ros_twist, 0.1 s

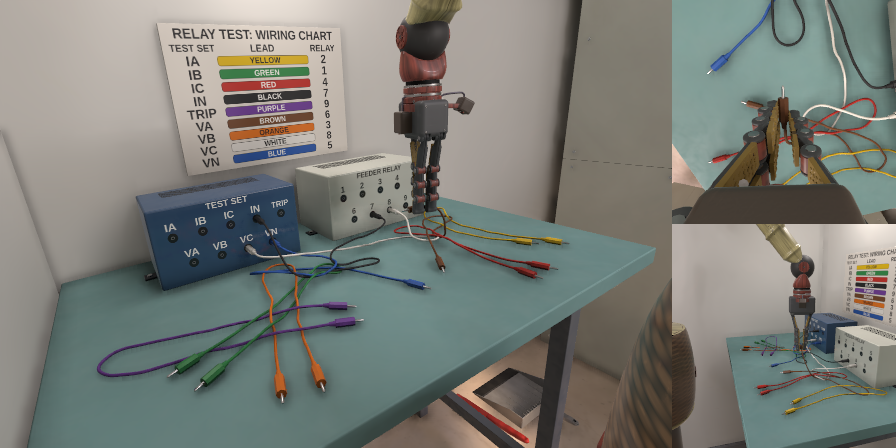R 576 -185 115, 0 1 -100, 92 -38 0, 11. Base. Camera 138 338 309, 76 -56 -32, -61 -79 -7

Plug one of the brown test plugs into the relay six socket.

twist: {linear: {x: 0.142, y: 0.028, z: 0.004}, angular: {x: 0.04, y: -0.01, z: -1.44}}
gripper: {position: 0.000}
cmd_vel: {linear: {x: 0.000, y: 0.000}, angular: {z: 0.00}}
